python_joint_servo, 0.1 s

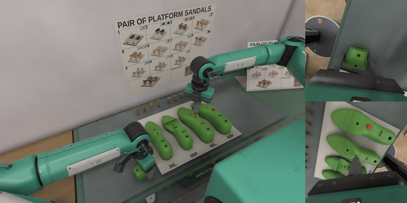R joints 93 36 -91 117 -87 90 -42, 487 -109 134, 0 0 -100, -84 -54 0, 0. L joints 90 53 -108 134 -103 77 6, 397 202 24, 0 0 -100, 97 23 0, 72. Torso joints 587. Base. Camera 84 257 614, 73 -28 -62, -42 -90 -8
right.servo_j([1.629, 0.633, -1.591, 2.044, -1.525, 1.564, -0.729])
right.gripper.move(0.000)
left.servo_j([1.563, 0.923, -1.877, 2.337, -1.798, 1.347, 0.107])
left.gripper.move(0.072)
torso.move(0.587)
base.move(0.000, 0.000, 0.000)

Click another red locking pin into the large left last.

right.servo_j([1.625, 0.633, -1.594, 2.044, -1.531, 1.561, -0.729])
left.servo_j([1.563, 0.922, -1.877, 2.337, -1.797, 1.348, 0.107])
left.gripper.move(0.063)
